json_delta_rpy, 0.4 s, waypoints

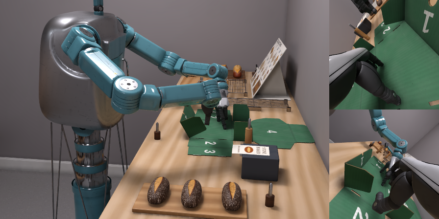R 507 -120 92, 1 37 -93, 1 93 37, 30, tips 16 16 107, 16 78 107, 6 43 74. L 555 64 14, 6 1 -100, -27 96 -1, 64, tips 13 8 124, 13 -97 126, 6 -45 64. Base. Camera 589 -1724 593, -15 95 -28, 99 15 0

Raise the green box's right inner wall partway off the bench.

{"right": {"position": {"x": 19.0, "y": -61.7, "z": -11.1}, "rotation": {"roll": -7.4, "pitch": 0.7, "yaw": -6.5}, "thumb": {"thumb_x": -0.1, "thumb_y": 0.4, "thumb_z": -0.2}, "index": {"index_x": -0.1, "index_y": 0.3, "index_z": 0.2}, "middle": {"middle_x": 0.0, "middle_y": 0.0, "middle_z": 0.1}}, "left": {"position": {"x": -2.9, "y": 3.6, "z": -16.2}, "rotation": {"roll": 0.1, "pitch": 0.8, "yaw": -0.1}, "grip": 0.51, "thumb": {"thumb_x": 2.0, "thumb_y": -9.1, "thumb_z": 1.9}, "index": {"index_x": 2.6, "index_y": 3.8, "index_z": 1.1}, "middle": {"middle_x": 0.0, "middle_y": 0.0, "middle_z": 0.1}}, "base": {"forward": 0.0, "left": -0.2, "turn_left": 0.0}}
